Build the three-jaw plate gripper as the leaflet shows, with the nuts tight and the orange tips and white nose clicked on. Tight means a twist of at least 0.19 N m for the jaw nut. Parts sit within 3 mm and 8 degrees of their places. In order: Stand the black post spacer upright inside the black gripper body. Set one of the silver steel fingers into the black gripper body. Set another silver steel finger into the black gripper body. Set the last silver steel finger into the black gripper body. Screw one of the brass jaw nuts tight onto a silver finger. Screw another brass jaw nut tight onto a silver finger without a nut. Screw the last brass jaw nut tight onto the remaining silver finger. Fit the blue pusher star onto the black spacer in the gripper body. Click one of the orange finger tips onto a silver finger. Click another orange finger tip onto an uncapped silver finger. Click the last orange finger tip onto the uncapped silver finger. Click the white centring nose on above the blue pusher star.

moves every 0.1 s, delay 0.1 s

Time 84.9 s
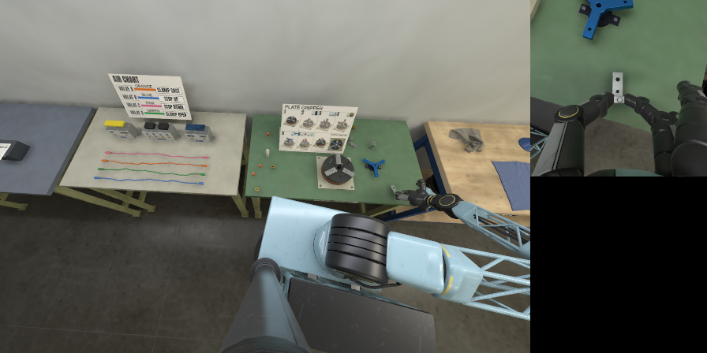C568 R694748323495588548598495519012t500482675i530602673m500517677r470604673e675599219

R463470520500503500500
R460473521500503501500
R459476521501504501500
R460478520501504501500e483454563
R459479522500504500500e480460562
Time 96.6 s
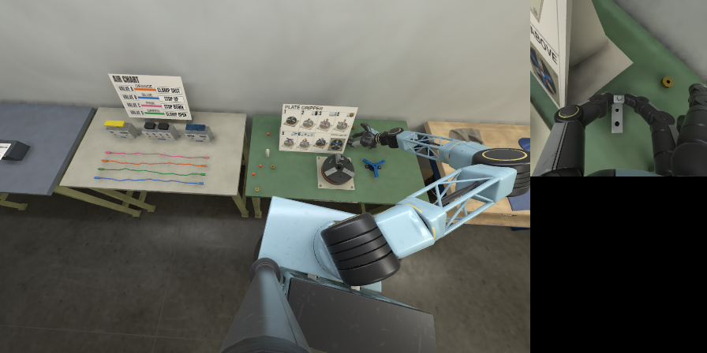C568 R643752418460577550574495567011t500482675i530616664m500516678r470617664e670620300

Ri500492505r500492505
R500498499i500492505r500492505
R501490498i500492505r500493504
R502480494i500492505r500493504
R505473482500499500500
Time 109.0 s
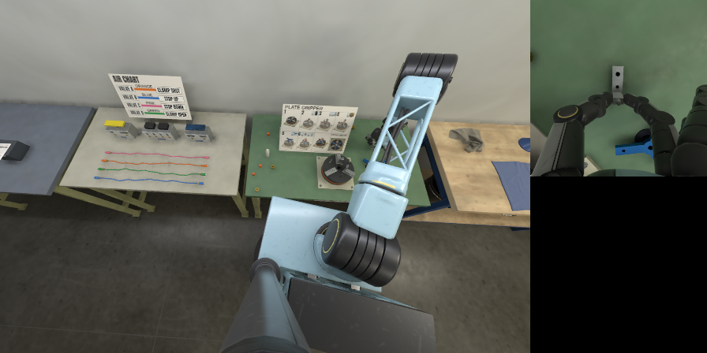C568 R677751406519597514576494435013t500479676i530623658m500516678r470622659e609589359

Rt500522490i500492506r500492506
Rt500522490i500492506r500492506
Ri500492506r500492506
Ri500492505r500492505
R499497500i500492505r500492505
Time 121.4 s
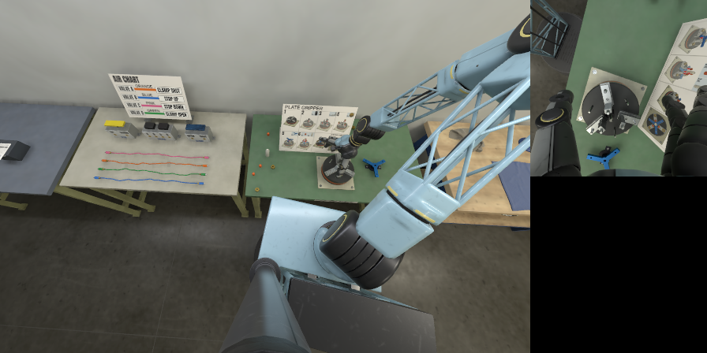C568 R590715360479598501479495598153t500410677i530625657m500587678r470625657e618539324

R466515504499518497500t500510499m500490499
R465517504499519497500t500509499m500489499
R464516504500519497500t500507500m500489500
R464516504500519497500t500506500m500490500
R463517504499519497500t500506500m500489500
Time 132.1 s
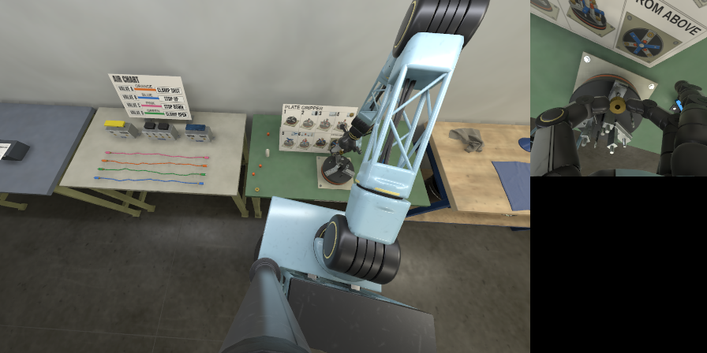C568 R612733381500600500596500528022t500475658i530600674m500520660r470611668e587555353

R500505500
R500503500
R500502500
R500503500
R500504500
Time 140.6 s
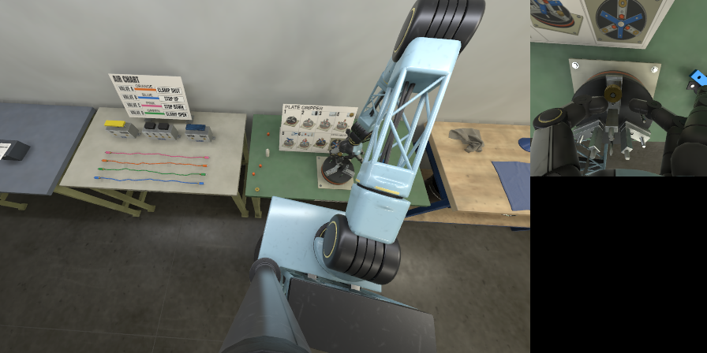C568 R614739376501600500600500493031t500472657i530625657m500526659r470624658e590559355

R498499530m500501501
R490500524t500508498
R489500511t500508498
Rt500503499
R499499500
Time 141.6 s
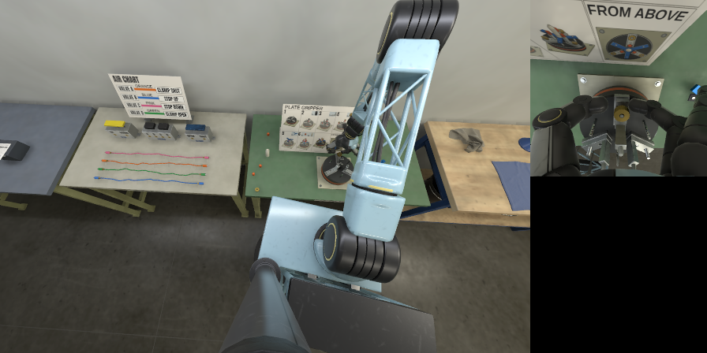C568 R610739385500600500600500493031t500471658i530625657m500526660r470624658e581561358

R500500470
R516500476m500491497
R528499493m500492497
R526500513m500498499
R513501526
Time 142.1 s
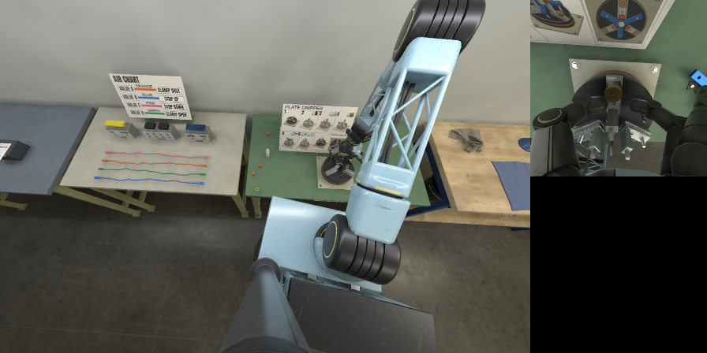C568 R615739376500600500600500493032t500470658i530625657m500526659r470624658e590559355

R497499530m500501501
R487500523t500508498
R478501505t500508498
R476500490t500503499
R486499477
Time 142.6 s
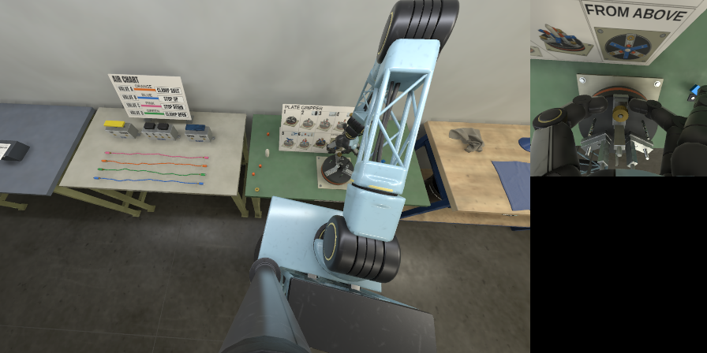C568 R609739384500600500600500493032t500472658i530625657m500526660r470624658e582561358

R500500471t500499500
R516501476m500491497
R527499493m500492497
R525500514m500498499
R513500526
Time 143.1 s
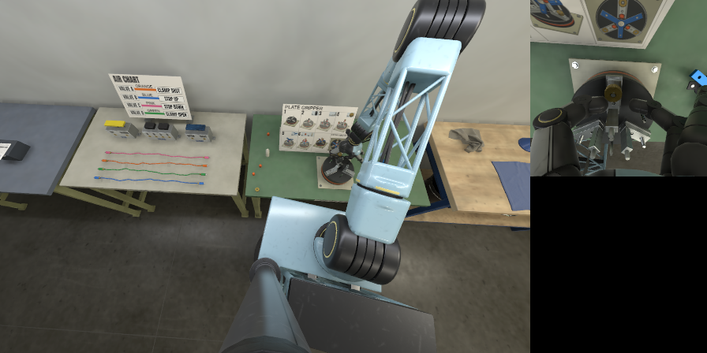C568 R615739376500600500600500493032t500471658i530625657m500525660r470624658e590559355

R498499530m500501501
R487500523t500508498
R477501505t500508498
R476499490t500503499
R486499477
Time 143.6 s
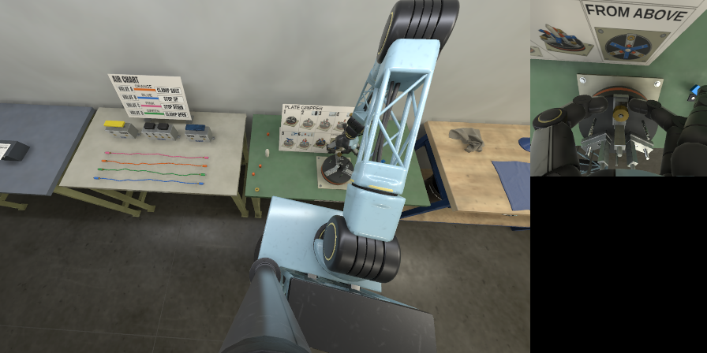C568 R609739384500600500600500493032t500472658i530625657m500526660r470624658e582561358

R500500471t500499500
R516501476m500491497
R527499493m500492497
R525500513m500498499
R513501526
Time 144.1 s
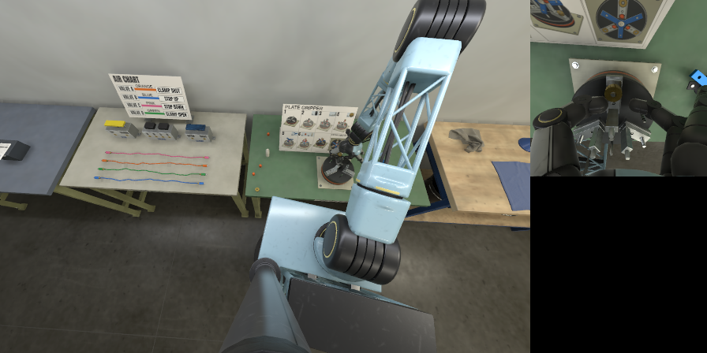C568 R615739376500600500600500493032t500471658i530625657m500525660r470624658e590559355

R498499530
R487500523t500508498m500501500
R477500505t500508498
R476500490t500503499
R486499477
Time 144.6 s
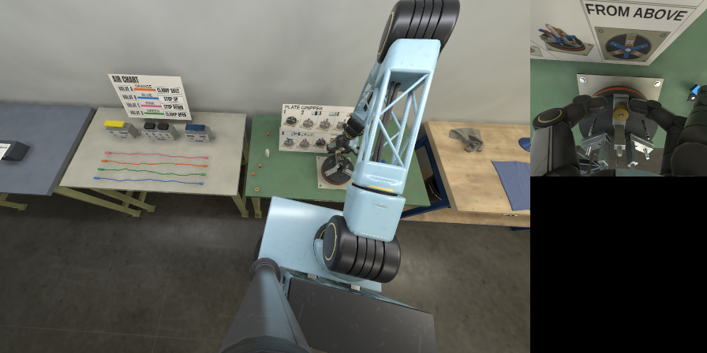C568 R609739384500600500600500493032t500472658i530625657m500526660r470624658e582561358

R500500471t500499500
R516501475m500491498
R527500492m500492498
R525500513m500498500
R513500526
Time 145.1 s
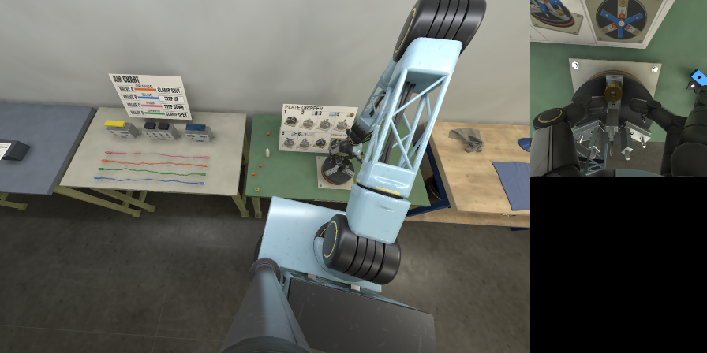C568 R615739376500600500600500493032t500471658i530625656m500526660r470624658e590559355

R497499531t500503500e475508511
R487500526t500508498m500501500
R477501507t500508498
R476499490t500503499
R486499476
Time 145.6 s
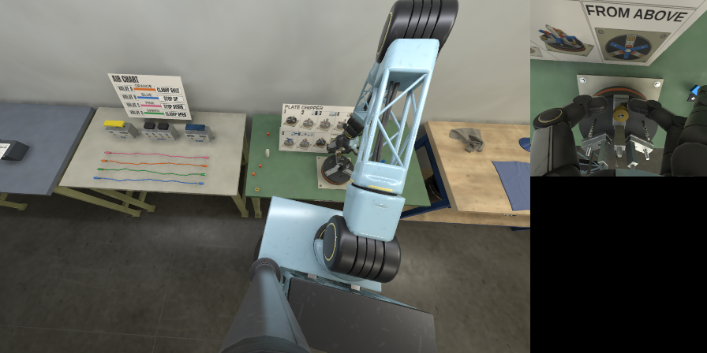C568 R609739384500600500600500493032t500472658i530625657m500526660r470624658e581561358

R500500470t500499500
R516501475m500491497
R528499493m500491497
R525500514m500498499
R513500526m500500501
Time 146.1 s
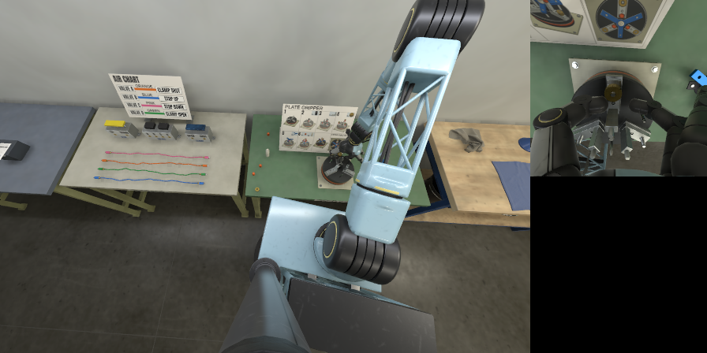C568 R613738376500600500600500493032t500472658i530625657m500526659r470624658e589559355

R498499530
R488500524t500508498
R478501506t500508498
R475499490t500503499
R485499477
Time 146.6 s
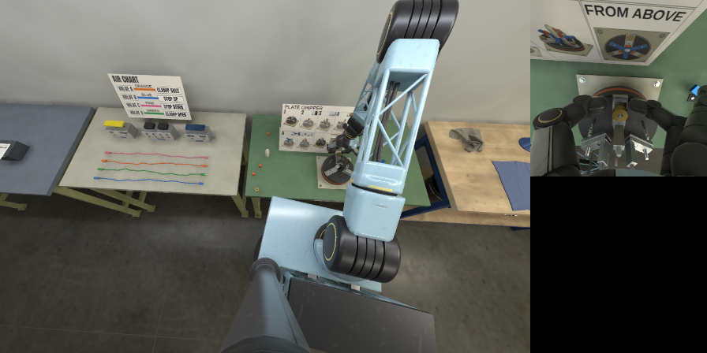C568 R609739384500600500600500493031t500472658i530625657m500526660r470624658e581561358

R500500471t500499500
R516501475m500491496
R528499492m500492496
R525500513m500498499
R513501526
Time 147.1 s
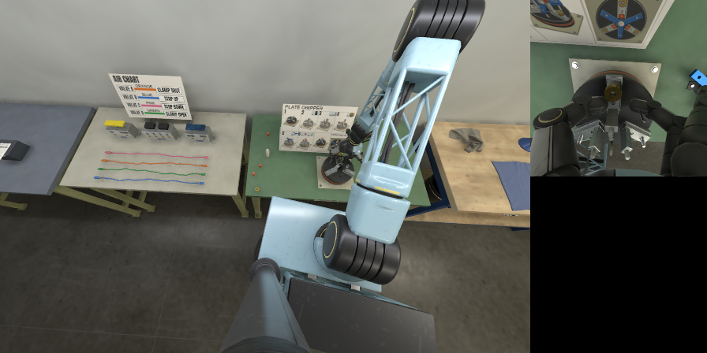C568 R615738376500600500600500493032t500471658i530625656m500526659r470624658e589559355

R497499530m500501501
R490500524500500499500t500508498
R489501501500494500500t500508498
R494499484500487500500t500503499
R499498484500484500500
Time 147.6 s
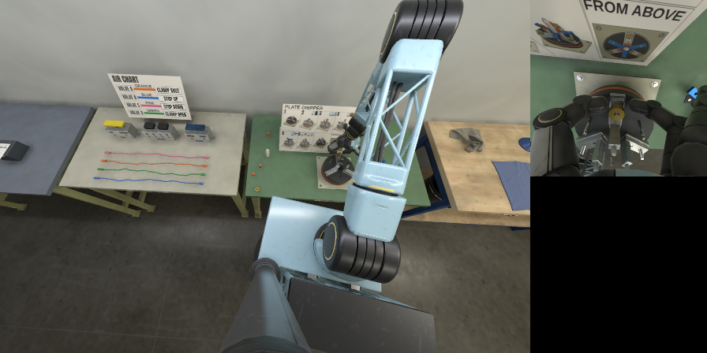C568 R612739382500600500600500500031t500472658i530625656m500526660r470624658e584561357

R500500495500484500500t500499500
R499501500500490500500
hold
hold
Rt500502500m500498500
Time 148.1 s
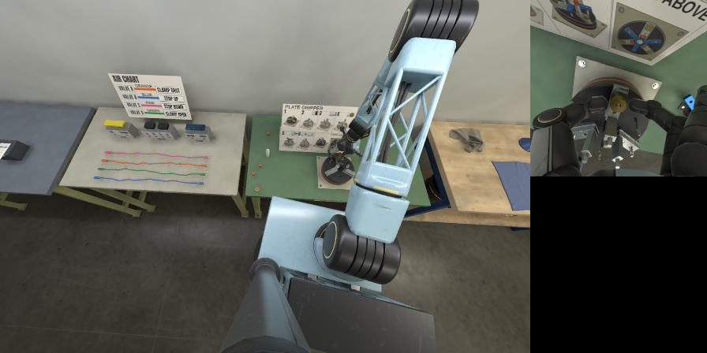C568 R612739380501600500598499518032t500471658i530625656m500526660r470624658e588559356

Rt500505500m500495500
hold
Rt500504500m500495500
Rt500503500m500495500
Rt500498500m500499500
Rt500504497i500496504m500492496r500498501
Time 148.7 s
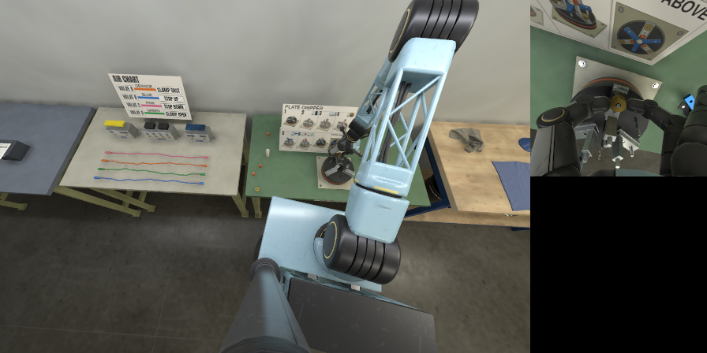C568 R612739380500600500598500517022t500476658i530625656m500521660r470624658e588559355

Rt500509495i500493506m500484491r500495504
R500500500t500513493i500493506m500479488r500492507
Ri500492506r500493505
Rt500514494i500492506m500479489r500494504
Ri500492506r500495503
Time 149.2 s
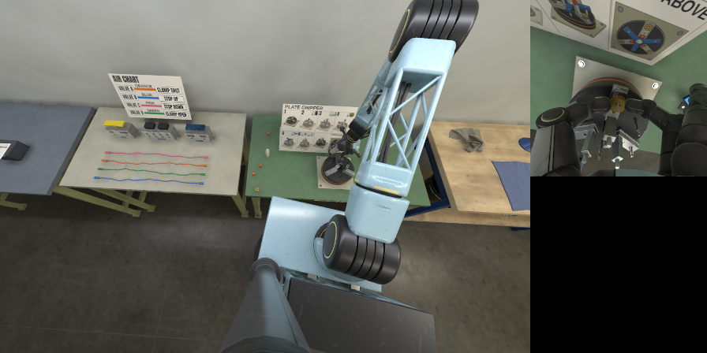C568 R612739380500600500598500517019t500477657i530616664m500519659r470613667e588560355

Ri500492505r500492505
Ri500492505r500492505
Ri500492505r500492505
R500499500500501500500i500492505r500494503
R500499500500505500500
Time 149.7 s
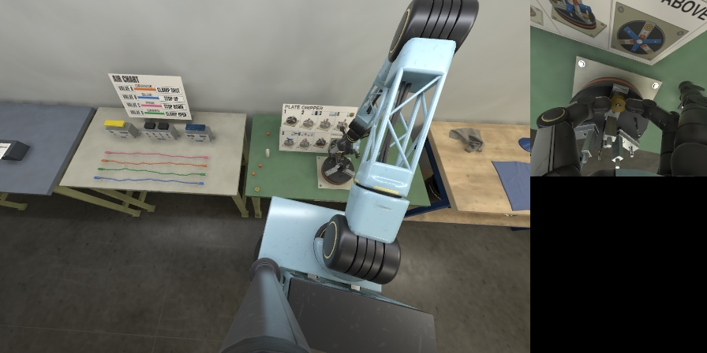C568 R612739380500600500598500517019t500477657i530604672m500519659r470603673e588559355

R500499500500509500500
R500500500500511500500r500497501
R500500500500511500500r500496502
R500499500500511500500
R500499500500511500500
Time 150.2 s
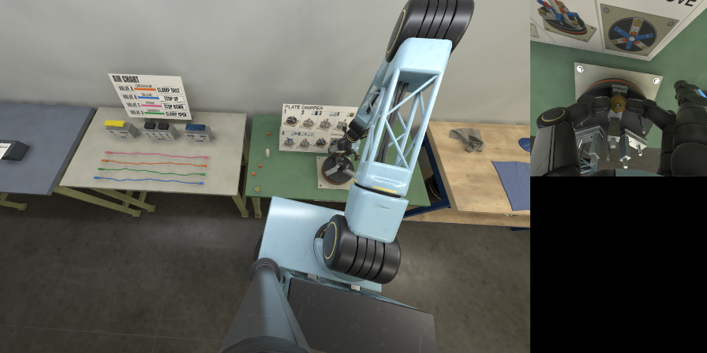C568 R612739380501600500600499502019t500477657i530600675m500519659r470597675e586560356

R500500500500508500500
R500500500500506500500
R500499500500505500500
R500500500500499500500
hold
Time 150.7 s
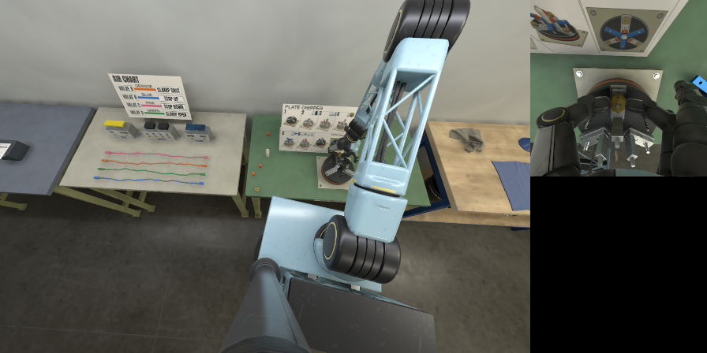C568 R612739380501600500600499491019t500477657i530600675m500519659r470596676e585560357

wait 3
Rt500509495m500484492r500499500
Rt500503499m500495498
Rt500499500m500499500r500501500
Rm500501500r500501500
Rt500499500
Rt500499500
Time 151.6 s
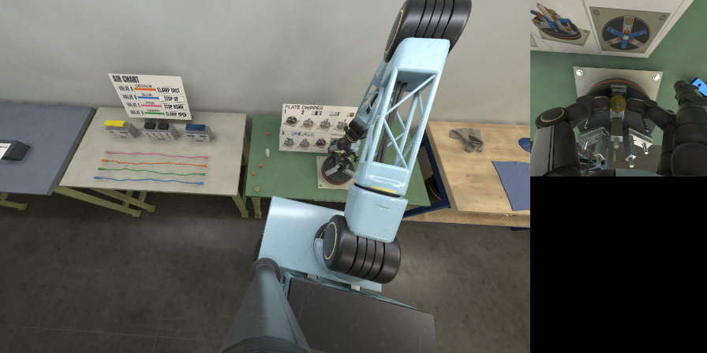C568 R612739380501600500600499494022t500475658i530600675m500521660r470596676e585560356

Rt500497500m500502500
Rt500494501i500509494m500506500r500510494
Rt500493501i500514491m500507500r500516490
Rt500497500i500519487m500504500r500517490
Ri500516489r500518487
Rt500501500i500511491r500513491
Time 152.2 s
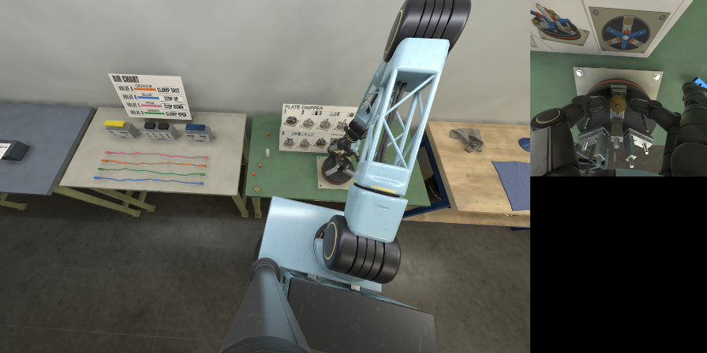C568 R612739380501600500600499493035t500469658i530612667m500528660r470610668e585560356

Rt500501500i500506495r500509492
Rr500505496
Ri500502498
hold
hold
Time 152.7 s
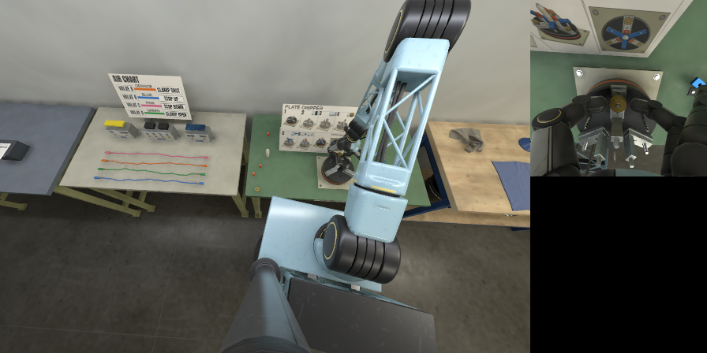C568 R612739380501600500600499493034t500470658i530624657m500528660r470625657e585560356

R500489500
R499477500
R492466497500498500500
R481462492500497500500
R469467488500495500500
R458475484499493500500t500498500m500502500
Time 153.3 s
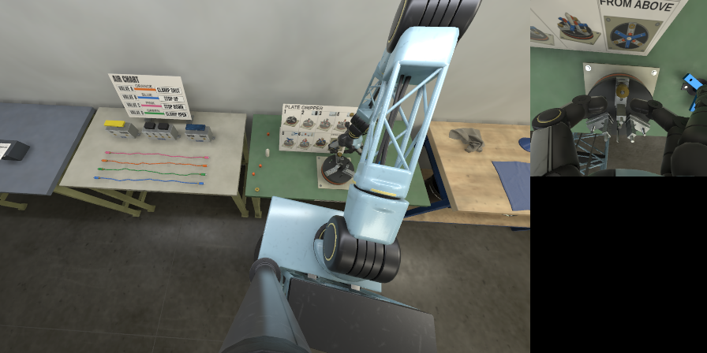C568 R608727379501600501600499495034t500470658i530624657m500528660r470624657e579549351

R452484481499491500500
R450489481499491500500
R450493480499491500500
R449494480500491501500
R448497479500491501500
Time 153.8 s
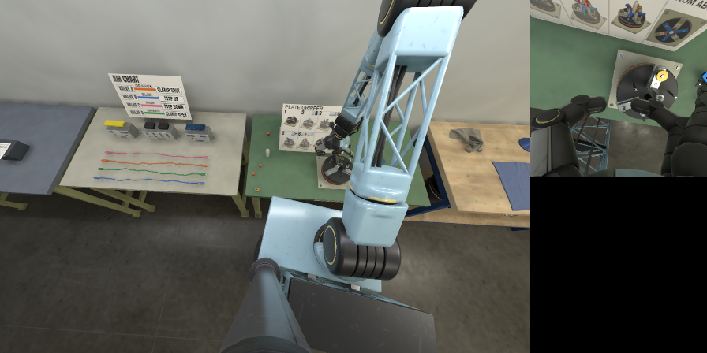C568 R585718370501600501600499510038t500469658i530624657m500529660r470624657e565538345

R449499479499492500500
R449503480499492500500
R448505481500491501500
R450508480500491501500
R451510479500491501500
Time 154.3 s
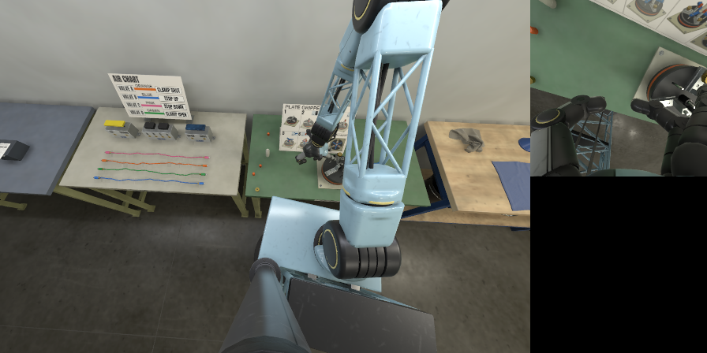C568 R558718360501600501597499525038t500469658i530624657m500529660r470624657e553535343

R450513480499492500500
R450515480499492500500
R451517481500492501500
R453519480500492501500
R454521481500492501500
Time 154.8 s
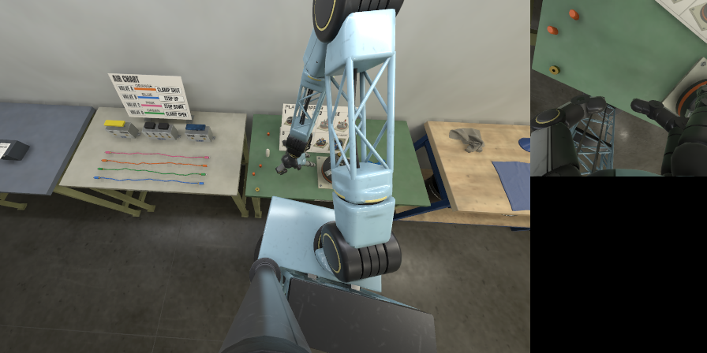C568 R533725350501600500592499540038t500469658i530624657m500529660r470624657e537541346

R453523482500492501500
R454525482500492500500
R456526482500492500500
R456528482500492501500
R458529482500493501500
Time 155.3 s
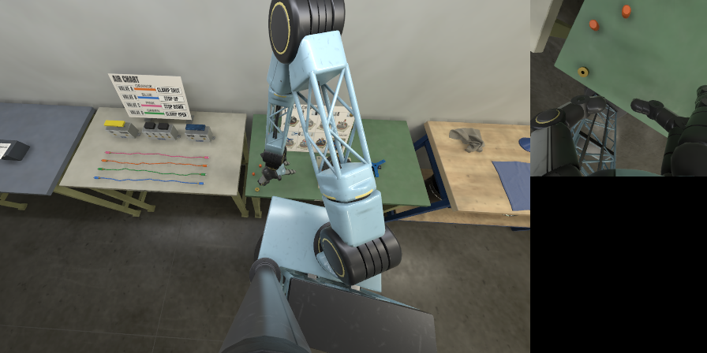C568 R509737341501600500585499552038t500469658i530624657m500529660r470624657e517554350

R464528485500494501500
R469527487500495500500
R477525491501496500500
R485523493501497501500
R494517496
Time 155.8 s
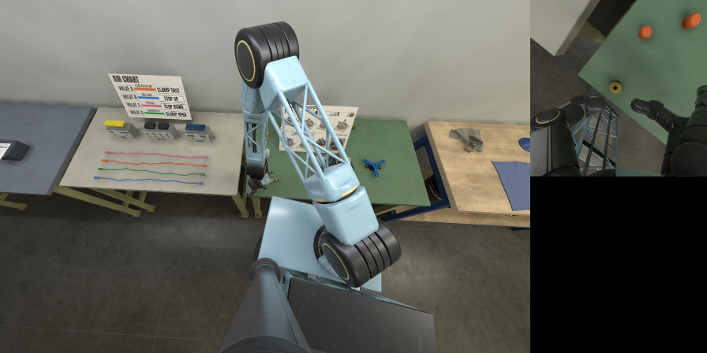C568 R491752334501600500579499561038t500469658i530624657m500529660r470624657e500569351

R499511500
R500505500
R500502500500500500500
hold
hold
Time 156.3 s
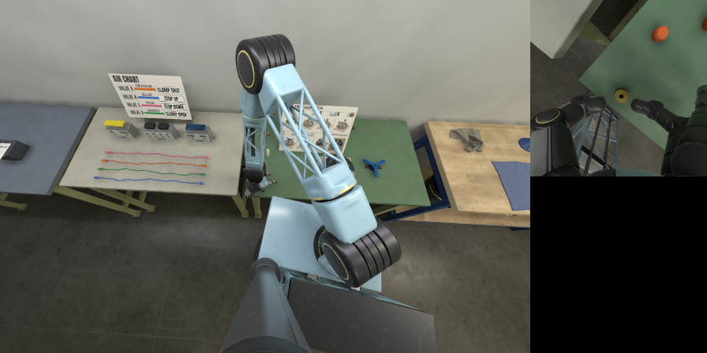C568 R489757333500600500578500562038t500469658i530624657m500529660r470624657e500575353

hold
hold
R499500502
R499500504
R499501505
R499501506
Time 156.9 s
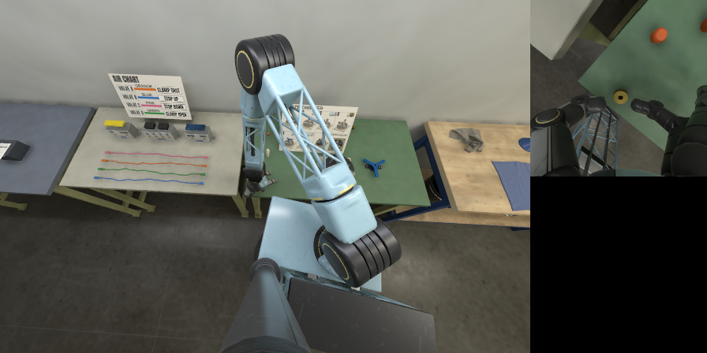C568 R489758334500600500578500562038t500469658i530624657m500529660r470624657e500575353

R499502505
R499503503
R500505500
R501506500
R501506500
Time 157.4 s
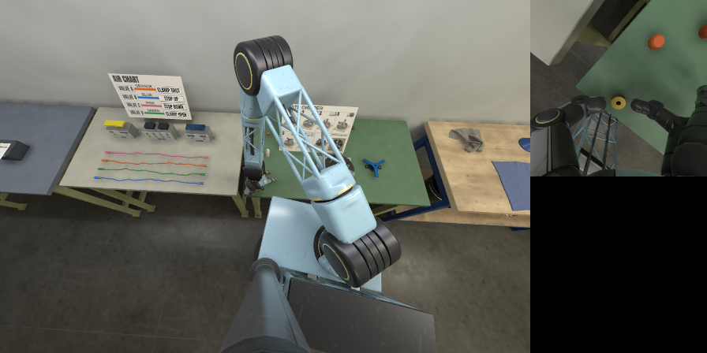C568 R488759336500600500578500562038t500469658i530624657m500529660r470624657e499576353

R501506500
R501505499
R501504499
R502503499
R502503498
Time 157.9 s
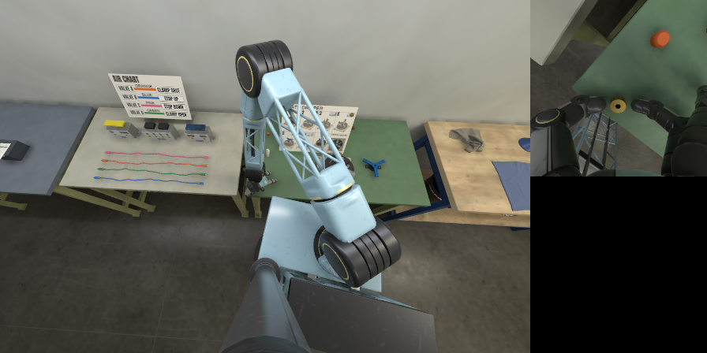C568 R489762336500600500578500562038t500469658i530624657m500529660r470624657e499580355

R502503498
R501503498
R500500500
hold
hold
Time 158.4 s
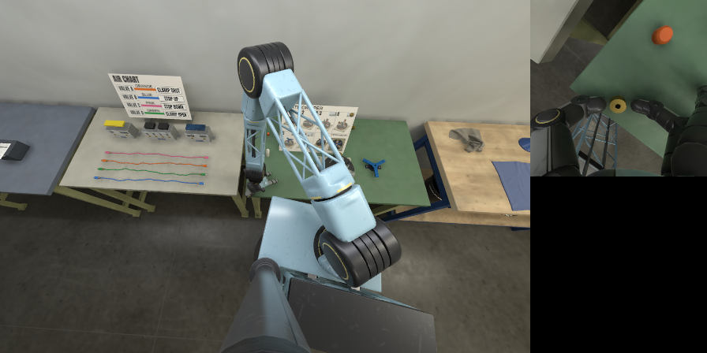C568 R489763335500600500578500562037t500469657i530624657m500529660r470624657e500581356

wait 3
Rt500501501
Rt500505500m500497500
Rt500506500m500495500
hold
Rm500495500
Rt500502500m500496500
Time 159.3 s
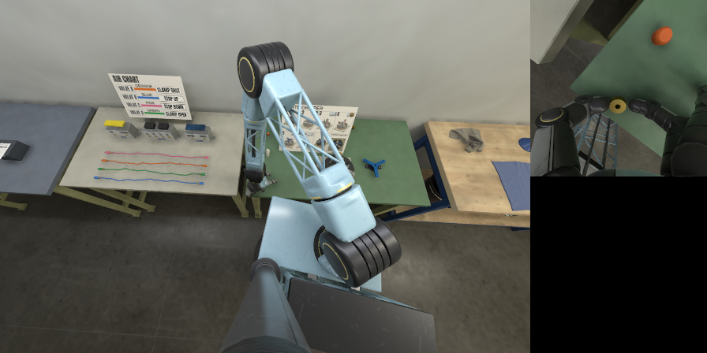C568 R489763335500600500578500562028t500474658i530624657m500525660r470624657e500581356

Rt500502500m500496500
Rt500503500m500496500
Rt500499500m500495500
Rt500500499i500499501m500498499r500499501
Rt500503498i500495504m500495497r500495504
Rt500506497i500493506m500492495r500493506
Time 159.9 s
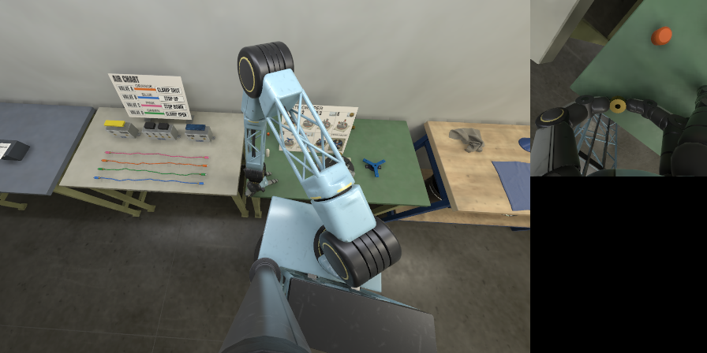C568 R489763335500600500578500562023t500474658i530624657m500520660r470624657e500581356

Ri500492506m500493496r500493506
Rt500506498i500492506m500492497r500492506
Ri500492506r500492506
Ri500492506r500492506
Ri500492505m500491496r500492506
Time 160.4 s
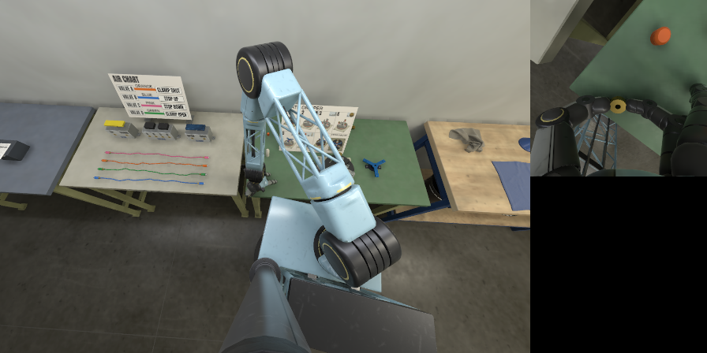C568 R489763336501600501578499562021t500476657i530617663m500520659r470617663e499581355

Ri500492505
hold
Ri500492505r500492506
hold
hold
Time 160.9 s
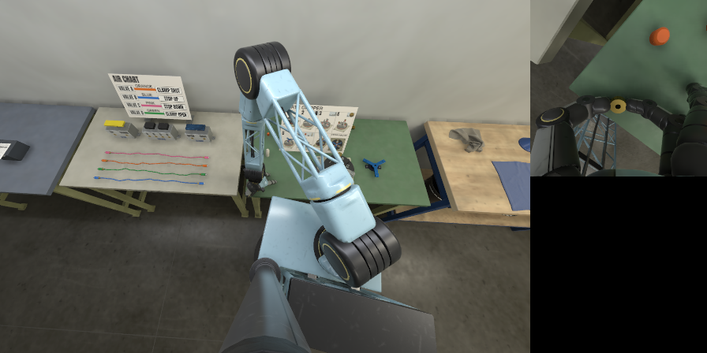C568 R489762336501600501578498562020t500476657i530613665m500520659r470615665e498580354

R501495499i500492505
R503485499
R513475501498498502500i500492505
R526468504499496502500i500493504
R538466506499495501500i500493504
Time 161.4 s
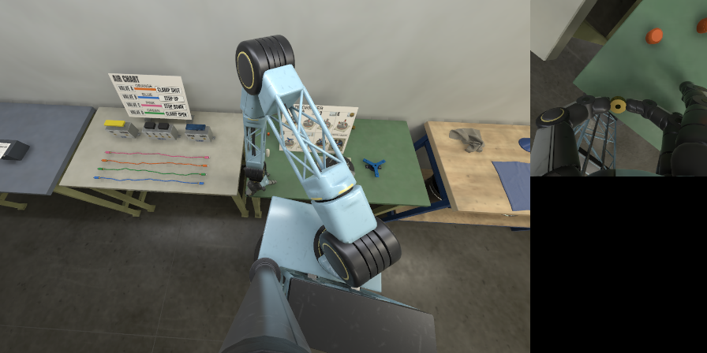C568 R492757335501600501578499563020t500476657i530605671m500520659r470608670e502574354

R544467506499494500500i500493504
R546469506499494500500
R546471507500494500500
R548472507500494500500
R549473507500493500500
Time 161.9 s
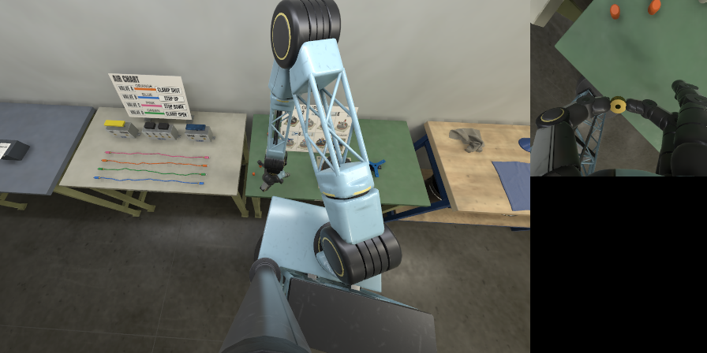C568 R513740338499600500571500571020t500476657i530596676m500520659r470608671e523557354

R549475507499493500500
R550477507499493500500
R551478507500493500500
R552480507500493500500
R553482507500493500500
